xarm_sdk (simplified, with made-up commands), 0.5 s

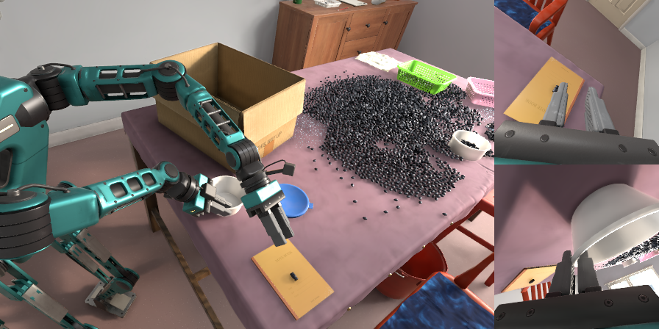R 541 207 54, 63 37 -69, -27 93 25, 11. L 713 119 132, 67 -45 -59, -32 -89 32, 28. Camera 713 -289 688, -18 73 -66, 95 30 8
right.set_servo_cartesian([540.7, 207.3, 53.7, 159.9, 43.1, -178.0])
right.set_gripper_position(97)
left.set_servo_cartesian([712.8, 118.9, 131.8, 151.9, -47.7, 1.7])
left.set_gripper_position(256)

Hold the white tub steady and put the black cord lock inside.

right.set_servo_cartesian([540.5, 207.4, 53.9, 159.8, 43.1, -178.0])
right.set_gripper_position(76)
left.set_servo_cartesian([763.4, 104.6, 73.8, 179.6, -52.2, -19.7])
